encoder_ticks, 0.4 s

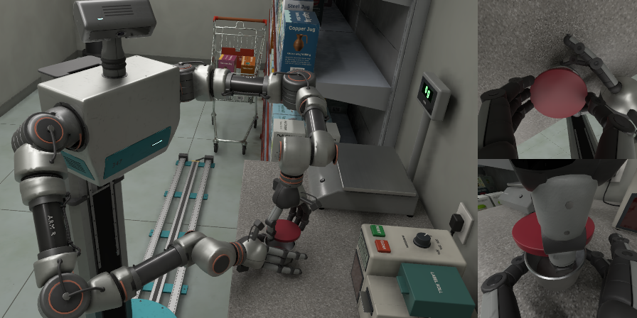R joints 41 29 -73 110 41 -22 96, 559 82 39, 33 90 -30, 94 -34 2, 75, tips 0 -50 145, 23 85 142, 0 43 146, -23 85 142. L joints 95 25 -101 84 -85 82 -46, 564 95 100, 0 0 -100, -25 -97 0, 86, tips 0 54 145, 23 -43 147, 0 -49 146, -23 -45 147. Torso joints 742. Base. Camera 971 -820 855, -46 74 -49, 83 55 5
2515,2378,1216,3297,2510,1800,3136,75,0,-50,145,23,85,142,0,43,146,-23,85,142,3132,2334,902,3007,1086,2981,1526,86,0,54,145,23,-43,147,0,-49,146,-23,-45,147,742,0,0,2048

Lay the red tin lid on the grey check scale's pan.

2515,2378,1217,3298,2509,1799,3136,61,0,-4,133,23,78,145,0,-22,114,-23,78,145,3133,2334,903,3007,1088,2983,1526,71,0,6,135,23,-17,143,0,-18,142,-23,-16,142,742,0,0,2048
